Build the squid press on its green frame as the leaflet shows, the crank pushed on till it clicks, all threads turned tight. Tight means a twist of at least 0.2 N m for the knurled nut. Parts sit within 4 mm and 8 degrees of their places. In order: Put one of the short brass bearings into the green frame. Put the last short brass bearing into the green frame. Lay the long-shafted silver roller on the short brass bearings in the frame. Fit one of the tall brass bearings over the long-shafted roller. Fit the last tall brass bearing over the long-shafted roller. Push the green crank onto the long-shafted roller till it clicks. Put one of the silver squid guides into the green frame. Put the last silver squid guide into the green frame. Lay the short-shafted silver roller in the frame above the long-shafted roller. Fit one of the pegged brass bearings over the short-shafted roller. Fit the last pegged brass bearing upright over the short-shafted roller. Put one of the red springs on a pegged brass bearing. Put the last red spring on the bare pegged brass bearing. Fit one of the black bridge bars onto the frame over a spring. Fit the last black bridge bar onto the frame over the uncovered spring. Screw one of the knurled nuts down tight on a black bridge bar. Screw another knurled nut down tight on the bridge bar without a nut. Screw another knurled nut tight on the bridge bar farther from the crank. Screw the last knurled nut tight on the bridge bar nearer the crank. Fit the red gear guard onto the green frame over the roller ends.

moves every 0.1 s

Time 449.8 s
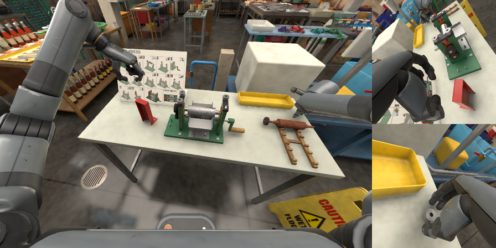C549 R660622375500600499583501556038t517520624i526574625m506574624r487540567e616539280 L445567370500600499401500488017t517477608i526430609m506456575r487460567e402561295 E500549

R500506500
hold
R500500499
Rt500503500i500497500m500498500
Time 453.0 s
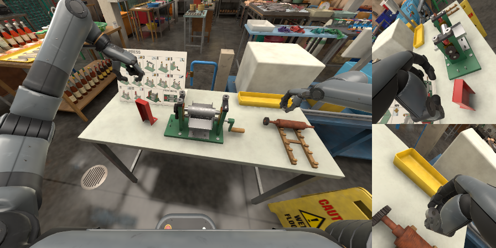C549 R627603366500600500501500600017t517530623i525564625m506564624r486543556e624527256 L445568370500600499401500488017t517477608i526430609m506456575r487460567e402561295 E500549

R477490493499481500500t502515495i499492497m500493497
R477490494499481500500t502517495i499491497
R477490494500481500500
R477490493500481500500t502514496i499492498m500494498
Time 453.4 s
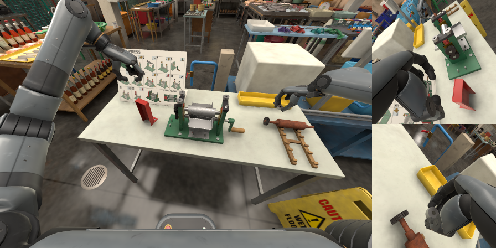C549 R616598362500600500470500595017t517531623i525564625m506564624r486543556e624526254 L445568370500600499401500488017t517477608i526430609m506456575r487460567e402561295 E500549

R478490493500481500500t502515495i499491497m500493497
R478490494500481500500t502516495e498495503
R478491494499481500500
R477490494499481500500
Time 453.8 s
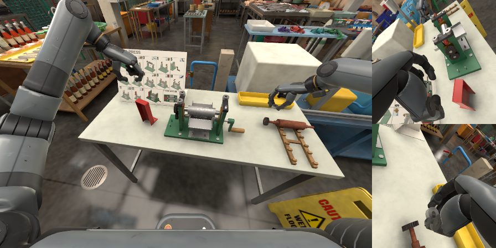C549 R606594360500600499444501583017t517531623i525564624m506564624r486543556e624525255 L445568370500600499401500488017t517477608i526430609m506456575r487460567e402561295 E500549

R477490493500481500500
R477490493500481501500t502515496i499492498
R477490493499481501500t502516495i499491498
R477490494500481500500
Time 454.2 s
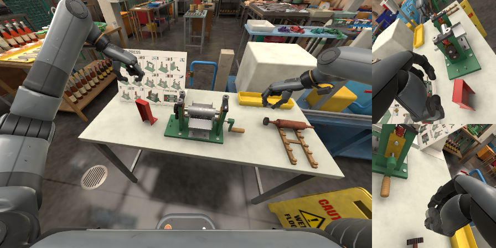C549 R596590357500600499423500564017t517531623i525564625m506564624r486543556e623524257 L445568370500600499401500488017t517477608i526430609m506456575r487460567e402561295 E500549

R477490494500481500500t502514496i499492498m500494498
R477490493500481500500t501511497i500494498m500495498
R477490493500481500500
R477490493499481500500
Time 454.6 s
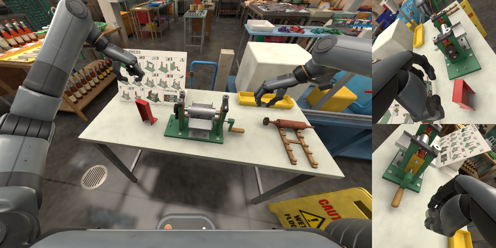C549 R586586354500600500408500539017t517530623i525564625m506564624r486543556e622524261 L445568370500600499401500488017t517477608i526430609m506456575r487460567e402561295 E500549

R477490494499481500500e493495513
R477490494500481500500e493495513
R477490494500482500500e493496513
R477490493500482500500
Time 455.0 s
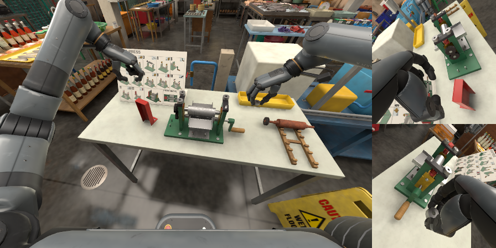C549 R576581351500600500401500512017t517530623i525564625m506564624r486543556e619522266 L445567370500600499401500488017t517477608i526430609m506456575r487460567e402561295 E500549

R478490493500481500500
R477491493499481500500
R477491494499481500500
R477490494500481500500
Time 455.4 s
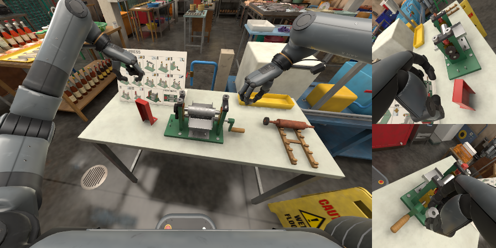C549 R566577348501600500401500483017t517530623i525564625m506564624r486543556e616521272 L445567370500600499401500488017t517477608i526430609m506456575r487460567e402561295 E500549

R477490493500481500500
R477490493500481501500
R477490493500482501500e488495515
R477490494500482500500e486493515
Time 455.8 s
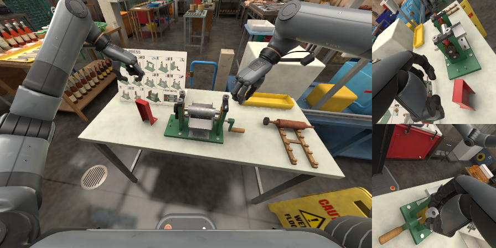C549 R557573346500600500409500460017t517530623i525564625m506564624r486543556e611520279 L445567370500600499401500488017t517477608i526430609m506456575r487460567e402561295 E500549

R477490493500481500500
R477490493500481500500
R478491494500481500500
R480493494500482500500
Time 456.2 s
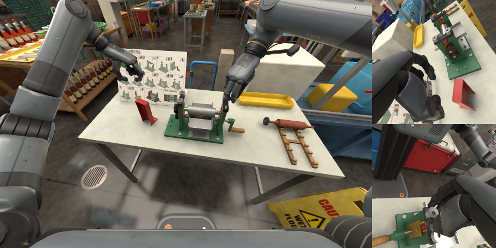C549 R547569343500600500424500435017t517530623i525564625m506564624r486543556e605519285 L445568370500600499401500488017t517477608i526430609m506456575r487460567e402561295 E500549

R482496495500484500500
R487503497500490500500
R493510498500495500500
R497509498
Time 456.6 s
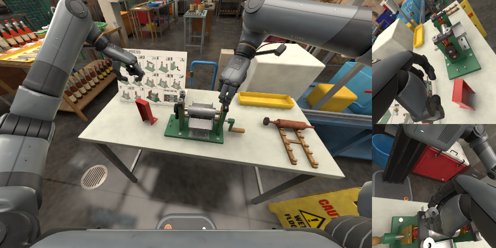C549 R542571342500600500436500423017t516530623i525564625m506564624r486543556e601519289 L445568370500600499401500488017t517477608i526430609m506456575r487460567e402561295 E500549

hold
hold
hold
R501504499e499498500
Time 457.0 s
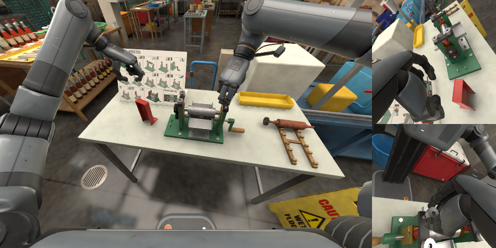C549 R541571342500600500436500423017t516530623i525564625m506564624r486543556e601520290 L445568370500600499401500488017t517477608i526430609m506456575r487460567e402561295 E500549

R502509499499500499500
R501510499
R500509499500504500500
R500505500500523500500
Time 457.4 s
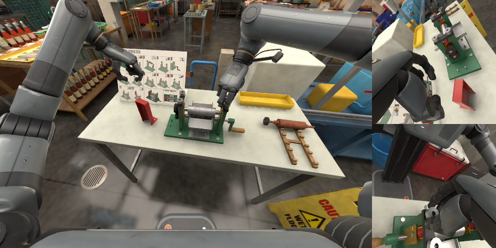C549 R542575341501600499431500428017t516530623i525564625m506564624r486543556e602520289 L445567370500600499401500488017t517477608i526430609m506456575r487460567e402561295 E500549

R501501500500544500500e525494471
R501500500501554500500t502512497i499493498
R501500500501556500500t503514496i499492498m500494498e527491457
R500500501501556500500t503515495i499491497m500492497
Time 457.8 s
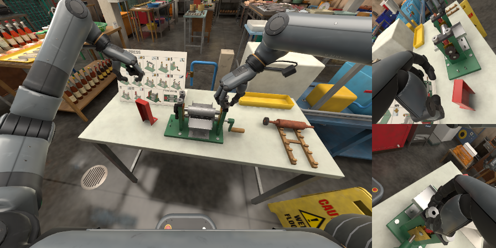C549 R542576341501600499400501498017t517531623i525565625m506564624r486543556e613517275 L445568370500600499401500488017t517477608i526430609m506456575r487460567e402561295 E500549

R501500501501554500500t503516495i499490497e517493460
R501500501501550501500t502516495
R501500501501545501500
R500499501501536501500
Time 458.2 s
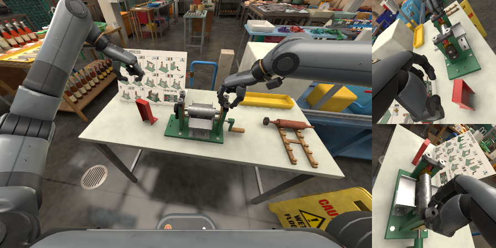C549 R542575341501600499418501558017t518531623i525565625m506564624r486543556e619516261 L445567370500600499401500488017t517477608i526430609m506456575r487460567e403561296 E500549

R500499501500521500500 L500500501
R500499502500507500500
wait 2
R500500500500500500500
hold
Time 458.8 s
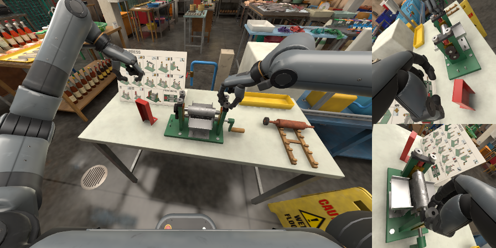C549 R542575341500600499431501572016t517531623i525564624m506563624r486543556e619516258 L445567370500600499401500488017t517477608i526430609m506456575r487460567e402561295 E500549

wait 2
R500500501t501512496i500493498m500495498
R500499502t500504499i500498499m500498499
Rt500499500i500501500m500501500
R501500501500498500500i500502500m500502500
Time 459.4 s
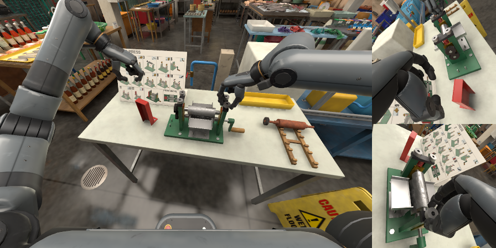C549 R542575341500600499431501572019t517529624i525565624m506564624r486543556e619516259 L445567370500600499401500488017t517477608i526430609m506456575r487460567e402561295 E500549

R501500501500484500500t500499500i500502500m500502500
R501500501500468499500t500499500i500502500m500503500e497504514
R497500499500466500500t500495500i500504500m500504500r500499502
R488501495500479501500i500504500m500504501r500499505e496505515
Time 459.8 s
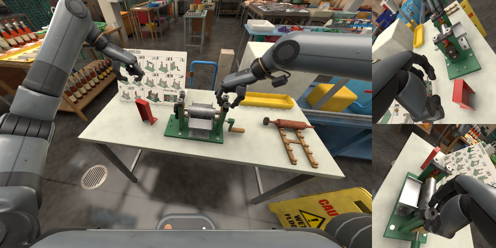C549 R541575341501600500408501540027t517525624i526569625m506568624r487542557e618517263 L445568370500600499401500488017t517477608i526430609m506456575r487460567e402561295 E500549

R480500495500491500500r500497506
R476500499i500501500r500498506
R477500507500498500500t500505499m500501500r500499505
R483500515500498501500t499509499r500500504
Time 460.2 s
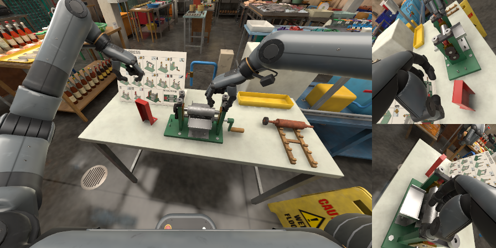C549 R533576341501600499406501535039t520514624i526571625m506570625r487540564e615517270 L445567370500600499401500488017t517477608i526430609m506456575r487460567e402561296 E500549

R492500519500498501500t496512499
R505500519501497500500t493511499
R517502511500497500500t493504499
R523501500t497500500
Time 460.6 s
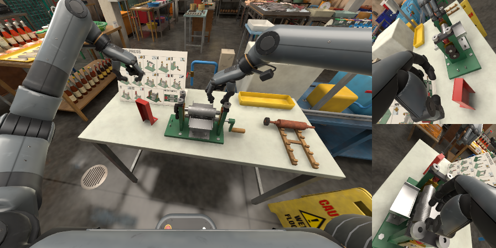C549 R534576346501600499405501531024t517530623i526571625m506570624r487540566e614518273 L445568370500600499401500488017t517477608i526430609m506456575r487460567e403561295 E500549

R522500491500498500500t498495500
R516500484t500493501 L501499498
R508501482500498500500t502492501 L501499499
R495500483500498500500t504494501
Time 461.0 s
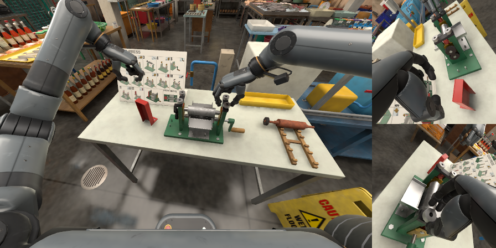C549 R540576341500600500404500528031t514523623i526571625m506570624r487540566e617519267 L445567370500600499401500488017t517477608i526430609m506456575r487460567e402561295 E500549

R484500489500497500500t505497501 L499499499
R477500498e492494511
R477501505499498500500t503504500
R482501512500497500500t501509500
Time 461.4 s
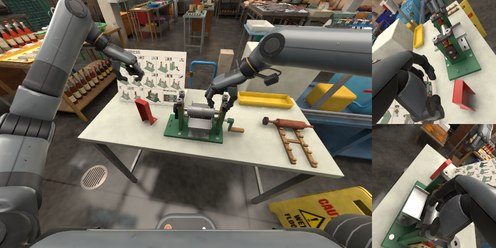C549 R532576340501600499403501525041t522513624i526571625m506570624r487540566e615517271 L445567370500600499401500488017t517477608i526430609m506456575r487460567e402561296 E500549

R490501518500497500500t498513499 L498501501
R502501519500497500500t495512499
R514501516t493508499
R523501504500498501500t492502499 L502501502
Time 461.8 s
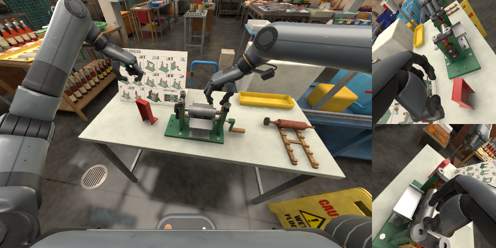C549 R533576345501600499402501522024t521530623i526571625m506570624r487540566e613518275 L445568370500600499401500488017t517477608i526430609m506456575r487460567e403561295 E500549

R526501495501497500500t493498500
R521501486500497500500t495491501 L503498499
R512502482499498500500t499487502
R499502481499498500500t503488502
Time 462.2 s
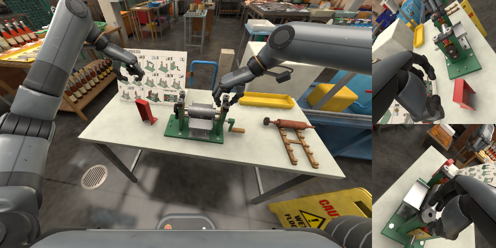C549 R540576341500600499402500518030t510524623i526571625m506570624r487540566e616520269 L445567370500600499401500488017t517477608i526430609m506456575r487460567e402561295 E500549

R487500486500498500500t506493502 L500499498
R477499495500498500500t506497501e493494509 L498500498
R476500504500497500500t505501500
R480501511500497500500t504508500 L497501501
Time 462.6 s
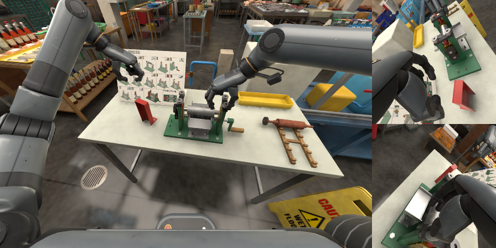C549 R533576339501600499401501515045t519509624i526571625m506570624r487540566e614518272 L445567370500600499401500488017t517477608i526430609m506456575r487460567e402561296 E500549

R488501516500498500500t499514499
R499501519501497500500t496517499 L498501502
R511501518501497500500t489516498
R522501511500497500500t488507499
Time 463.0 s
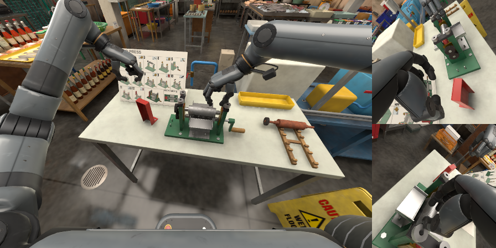C549 R533576345501600499401501511022t520532622i526571625m506570624r487540566e613519276 L445568370500600499401500488017t517477608i526430609m506456575r487460567e403561295 E500549

R527502499500497501500t491499500 L503500501
R523501489500497500500t495493501
R514501483t499488502 L504498499
R502501481499498500500t502488502
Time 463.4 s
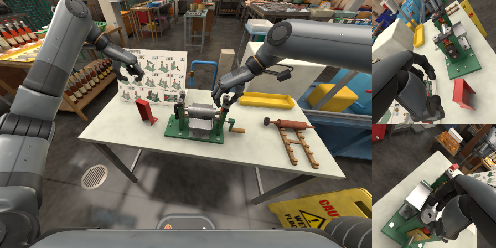C549 R540576341501600500400501508029t510525622i526571625m506570624r487540566e615520271 L445568370500600499401500488017t517477608i526430609m506456575r487460567e402561295 E500549

R489501484500498500500t505493502
R479501492500498500500t507498501e494495507 L498500498
R475501500499497500500t508502501 L497501499
R478501508499497500500t506509500
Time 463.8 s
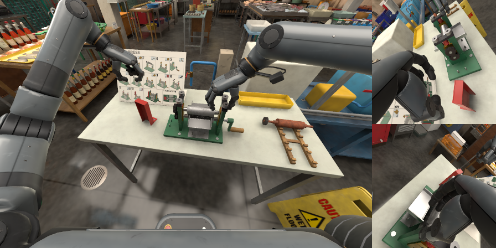C549 R534576339501600499400501505045t518509624i526571625m506570624r487540566e614519274 L445567370500600499401500488017t517477608i526430609m506456575r487460567e402561296 E500549

R485501515500497500500t501516499 L497501501
R497501519501497501500t497518499
R509501519501497501500t493514498 L498501502
R521502511500497500500t493505499
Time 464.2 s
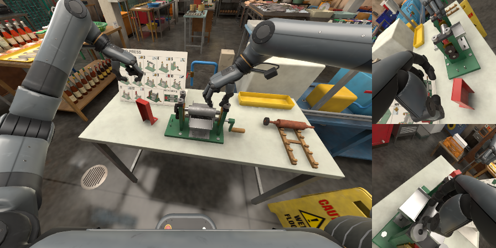C549 R533576344501600499400501500022t522532622i526571625m506570624r487540566e612520278 L444568370500600499401500488017t517477608i526430609m506456575r487460567e403561295 E500549

R527502501t492499500 L503500501
R527501492500498500500t492492501
R521501484t496484503 L504498499
R508502479t500480504 L504498499
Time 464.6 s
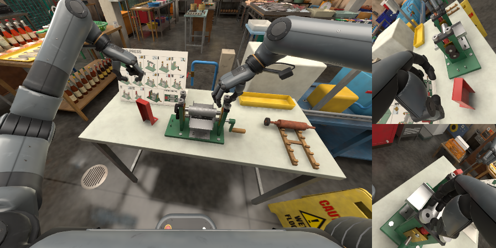C549 R541576341500600500400500498026t508528621i526571625m506570624r487540566e615521273 L445568370500600499401500488017t517477608i526430609m506456575r487460567e403561294 E500549

R493503477t506483504
R478501487t507493502e496495503
R472500500t505499501e489494514 L497501500
R475500511500499500500t503505500e487497519 L496502501
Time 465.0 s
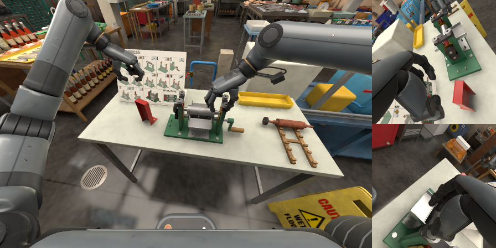C549 R532577337501600499400501498040t520514625i526571625m506570624r487540566e614519274 L445567370500600499401500488017t517477608i526430609m506456575r487460567e403561296 E500549

R484500519t500509499e487500519 L497501501
R499500524t495510498e490502515
R512500524t489510498
R523502517t487505499
